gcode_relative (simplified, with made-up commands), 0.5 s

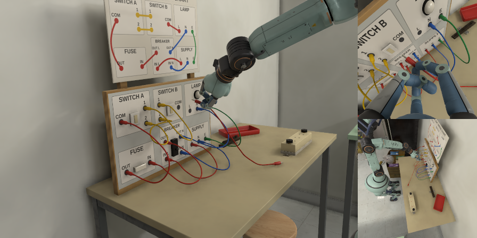R 504 11 263, 73 -24 -64, -68 -41 -61, 12, tips 0 28 103, 7 0 142, -7 0 142. Base. Camera -84 804 425, 65 -73 -21, -75 -66 -6

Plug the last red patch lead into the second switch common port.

G91 G1 X52.1 Y-1.4 Z-19.3 A1.7 B3.2 C-7.6 S10.0
